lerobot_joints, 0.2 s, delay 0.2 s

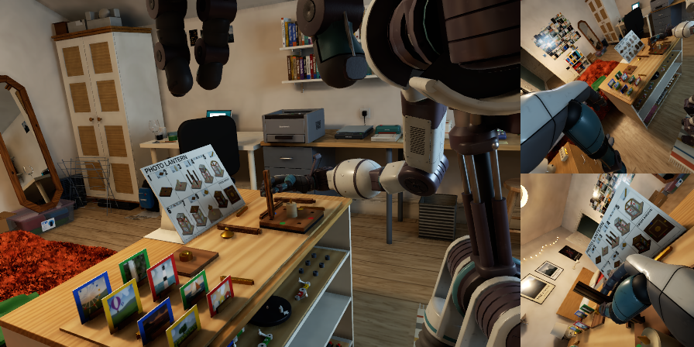R joints -6 34 39 69 126 -76 -5, 418 -649 142, 36 93 0, 93 -36 -9, 13, tips 22 42 153, 34 75 154, 9 76 154. L joints 90 127 -56 135 132 -72 -32, 247 454 572, 0 0 -100, -71 70 0, 119, tips 22 14 152, 30 -130 154, 6 -130 154. Torso joints 559. Base. Camera 202 705 568, 17 -95 -25, -98 -16 -8
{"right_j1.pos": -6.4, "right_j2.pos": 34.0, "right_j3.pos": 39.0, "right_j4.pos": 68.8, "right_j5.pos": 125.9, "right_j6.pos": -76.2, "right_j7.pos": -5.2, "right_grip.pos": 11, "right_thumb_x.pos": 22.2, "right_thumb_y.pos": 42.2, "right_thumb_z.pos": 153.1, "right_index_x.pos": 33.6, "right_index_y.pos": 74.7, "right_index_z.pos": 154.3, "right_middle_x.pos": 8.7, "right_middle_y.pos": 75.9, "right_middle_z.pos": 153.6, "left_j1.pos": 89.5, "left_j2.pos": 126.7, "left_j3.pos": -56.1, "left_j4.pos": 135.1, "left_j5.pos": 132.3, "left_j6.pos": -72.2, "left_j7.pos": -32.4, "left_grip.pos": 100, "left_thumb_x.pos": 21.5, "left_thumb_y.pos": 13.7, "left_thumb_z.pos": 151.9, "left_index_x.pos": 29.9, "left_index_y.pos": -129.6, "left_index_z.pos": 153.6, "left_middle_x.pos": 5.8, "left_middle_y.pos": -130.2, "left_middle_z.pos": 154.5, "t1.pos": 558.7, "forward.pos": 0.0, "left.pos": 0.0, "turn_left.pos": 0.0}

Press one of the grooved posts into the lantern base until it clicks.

{"right_j1.pos": -6.6, "right_j2.pos": 34.0, "right_j3.pos": 39.2, "right_j4.pos": 69.3, "right_j5.pos": 125.9, "right_j6.pos": -76.1, "right_j7.pos": -4.8, "right_grip.pos": 0, "right_thumb_x.pos": 22.9, "right_thumb_y.pos": 59.7, "right_thumb_z.pos": 147.3, "right_index_x.pos": 32.4, "right_index_y.pos": 66.8, "right_index_z.pos": 151.7, "right_middle_x.pos": 8.5, "right_middle_y.pos": 67.7, "right_middle_z.pos": 150.1, "left_j1.pos": 89.5, "left_j2.pos": 126.7, "left_j3.pos": -56.1, "left_j4.pos": 135.1, "left_j5.pos": 132.3, "left_j6.pos": -72.2, "left_j7.pos": -32.4, "left_grip.pos": 100, "left_thumb_x.pos": 21.5, "left_thumb_y.pos": 13.7, "left_thumb_z.pos": 151.9, "left_index_x.pos": 29.9, "left_index_y.pos": -129.6, "left_index_z.pos": 153.6, "left_middle_x.pos": 5.8, "left_middle_y.pos": -130.1, "left_middle_z.pos": 154.5, "t1.pos": 558.8, "forward.pos": -0.2, "left.pos": 0.0, "turn_left.pos": 0.0}
